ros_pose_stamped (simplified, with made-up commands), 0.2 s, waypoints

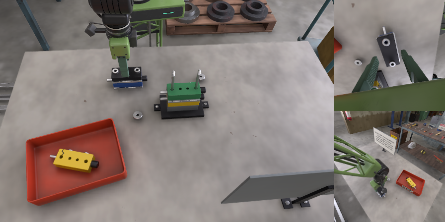R 682 -113 82, 0 1 -100, -99 12 0, 59. Base. Camera 1205 -108 638, -52 13 -85, 21 98 3
pose: {position: {x: 0.6820, y: -0.1134, z: 0.0817}, orientation: {x: -0.663, y: 0.749, z: 0.001, w: 0.003}}
gripper: {position: 0.0589}
base: {forward: 0.0000, left: 0.0000, turn_left: 0.000}

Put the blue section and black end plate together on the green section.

pose: {position: {x: 0.6819, y: -0.1124, z: 0.0767}, orientation: {x: -0.663, y: 0.749, z: 0.001, w: 0.003}}
base: {forward: 0.0000, left: -0.0002, turn_left: 0.000}
